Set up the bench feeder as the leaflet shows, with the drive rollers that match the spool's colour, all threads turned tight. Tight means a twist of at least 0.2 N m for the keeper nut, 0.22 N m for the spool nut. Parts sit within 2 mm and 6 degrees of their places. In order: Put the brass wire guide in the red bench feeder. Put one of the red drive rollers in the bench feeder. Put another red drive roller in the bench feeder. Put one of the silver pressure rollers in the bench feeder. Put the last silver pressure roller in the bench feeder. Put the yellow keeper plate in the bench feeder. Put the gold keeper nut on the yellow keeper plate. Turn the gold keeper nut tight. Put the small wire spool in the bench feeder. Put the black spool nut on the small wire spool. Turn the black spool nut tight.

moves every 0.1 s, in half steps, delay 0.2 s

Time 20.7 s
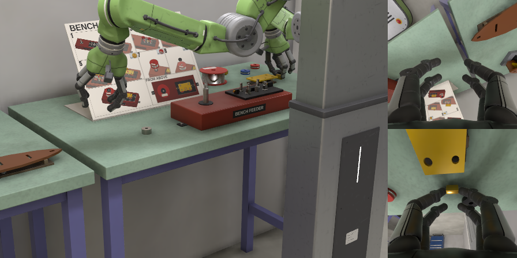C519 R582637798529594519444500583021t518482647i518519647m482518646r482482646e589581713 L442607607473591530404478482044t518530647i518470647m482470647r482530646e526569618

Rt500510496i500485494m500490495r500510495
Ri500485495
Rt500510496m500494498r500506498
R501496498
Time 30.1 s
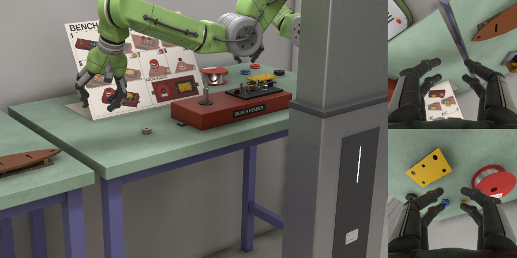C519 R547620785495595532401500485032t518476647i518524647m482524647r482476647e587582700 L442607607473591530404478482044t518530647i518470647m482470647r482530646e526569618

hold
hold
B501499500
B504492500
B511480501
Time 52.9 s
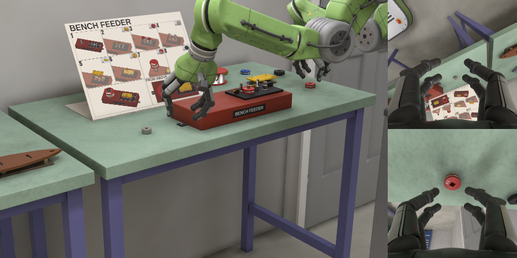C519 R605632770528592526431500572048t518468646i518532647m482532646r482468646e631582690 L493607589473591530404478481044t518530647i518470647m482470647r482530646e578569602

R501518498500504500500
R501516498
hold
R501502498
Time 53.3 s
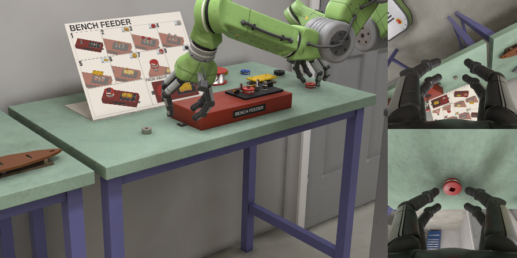C519 R605636769531592524438500579048t518468646i518532647m482532646r482468646e630582691 L493607589473591530404478481044t518530647i518470647m482470647r482530646e578569602

hold
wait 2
Rt500505500i500494500m500495500r500505500
Rt500511500i500489500m500489500r500511500
Rt500502500i500495499m500496500r500504500
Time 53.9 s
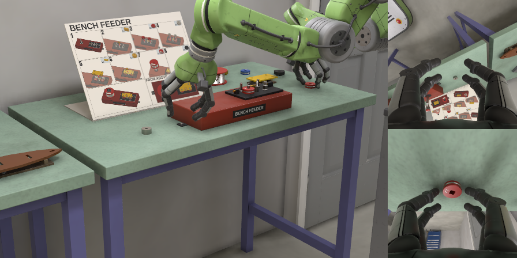C519 R605637769531592524438500578048t518468646i518532647m482532646r482468646e631582691 L493607589473591530404478481044t518530647i518470647m482470647r482530646e578569602

Rt500507498i500489497m500489497r500511497
Rt500511496i500483494m500484495r500516495
Rt500512496i500483495m500484495r500516495
Rt500512497i500483495r500511497
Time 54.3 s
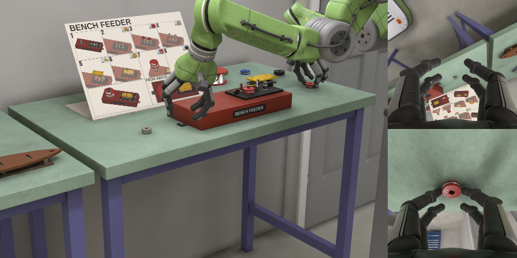C519 R605638769531592524438500578033t518475646i518524646m482521645r482479645e631582691 L493607589473591530404478481044t518530647i518470647m482470647r482530646e578569602

Rt500513497i500482495m500494499r500506499
R501492498t500514497
R501484498t500514496i500481494
R498470493
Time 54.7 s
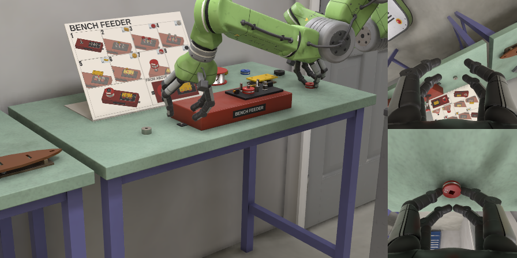C519 R605637769531592524438500578031t518476646i518523646m482508641r482492641e631582691 L493607589473591530404478481044t518530647i518470647m482470647r482530646e578569602

R491460486500498500500t500512496i500482494m500501500r500499500
R475458466500494500500t500510497i500484495m500503501r500498501
R457466445500490500500t500509497i500486496m500504501r500496501
R444472428499486502500i500487496
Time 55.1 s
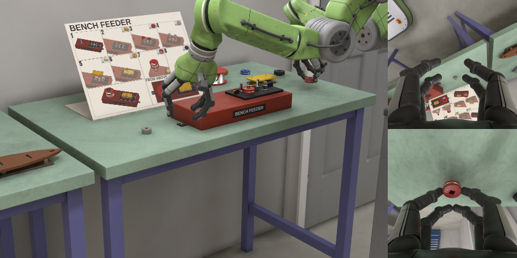C519 R604631767530592525437500578031t518476646i518523646m482508641r482492642e630582690 L493607589473591530404478481044t518530647i518470647m482470647r482530646e578569602

R439474424499484502500m500503501r500497501
R438474423498486499500t500511497i500484495m500499500r500501500
R439472424498486499500t500512496i500482494m500496499r500504499
R439470424497484500500t500513496i500481494r500505498
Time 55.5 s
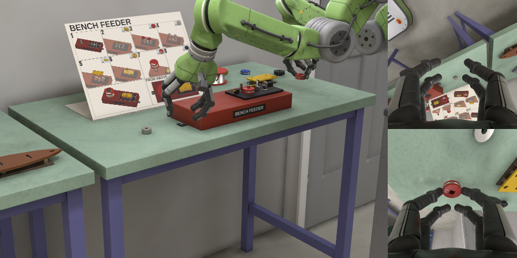C519 R592625753527592528429499570032t518476646i518524646m482511643r482489643e629583683 L493607589473591530404478481044t518530647i518470647m482470647r482530646e578569602

R441470423499484502500i500482494r500503499
R439470424500486500500t500512496i500483495m500501500r500499500
R441472423498486499500t500511497i500485496m500502501r500497501
R439474424498486499500t500510497i500486496m500503501
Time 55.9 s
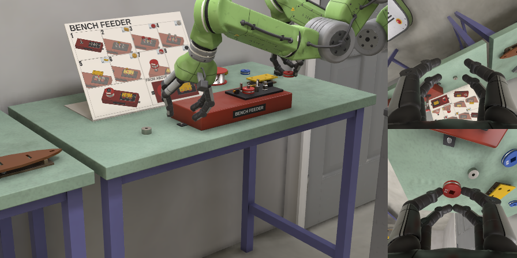C519 R578619736524592531421499562031t518476646i518523646m482508642r482493642e627582677 L493607589473592530404478481044t518530647i518470647m482470647r482530646e578569602

R441476423500486500500t500509497m500503501r500497501
R444478428500486500500i500486496
R451482435499486502500
R460486450499490502500t500510497i500484495m500499500r500501500
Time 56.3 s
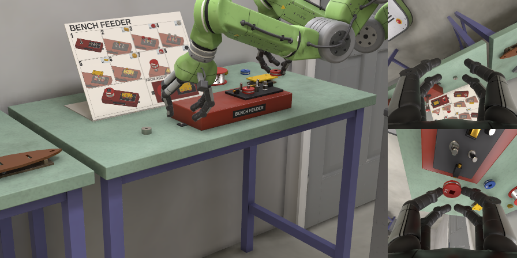C519 R565613720521592534415500553032t518476646i518524647m482511643r482489643e622579673 L493607589473592530404478481044t518530647i518470647m482470647r482530646e578569602

R475490466500494500500t500511496i500483494m500497499r500503499
R489494482500496500500t500512496i500482494
R498496493i500483494
R501498498t500511497i500484495r500500499
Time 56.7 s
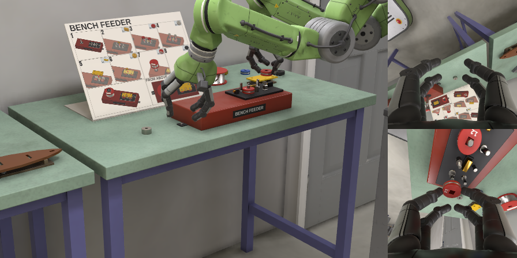C519 R557611711519592535412500548031t518476646i518523646m482510642r482490642e617576670 L493607589473591530404478481044t518530647i518470647m482470647r482530646e578569602

Rm500501500r500499500
hold
hold
Rt500510497i500485495r500499501
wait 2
R503506500
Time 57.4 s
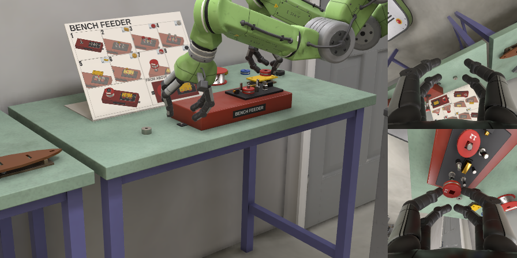C519 R557611710519592535412500547032t518476647i518523646m482510642r482490642e617576669 L493607589473591530404478481044t518530647i518470647m482470647r482530646e578569602

R503516500498500499500
R503522500
R503520500e504506501
R503518500e504504501
R503516500e504504498
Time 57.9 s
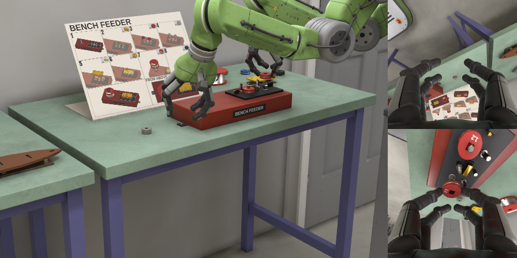C519 R557614710519592534412501547032t518476647i518523646m482510642r482490643e617577670 L493607589473591530404478481044t518530647i518470647m482470647r482530646e578569602

R503514500
R503512500
R503514500
R503514500
